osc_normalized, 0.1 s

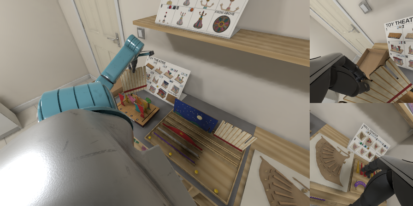R 395 -339 1074, 0 0 -100, 100 0 0, 96, tips 15 -12 123, 21 106 124, 4 106 125. L 294 715 1095, 0 9 -100, -5 -100 -9, 0, tips 15 -41 125, 21 -54 125, 4 -55 125. Base. Head 60 45. Camera 74 70 1487, 35 61 -71, 87 -50 0

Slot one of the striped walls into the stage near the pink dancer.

[0.000, 0.000, 0.000, 0.000, 0.000, 0.000, -1.00, 0.000, 0.000, 0.000, 0.000, 0.000, 0.000, 0.000, 0.000, 0.000, -0.071, 0.105, 0.001, -0.001, 0.003, 0.111, 0.99, 0.000, 0.000, 0.000, 0.000, 0.000, 0.000, 0.000, 0.000, 0.000, 0.000, 0.000, 0.000, 0.000, 0.000]
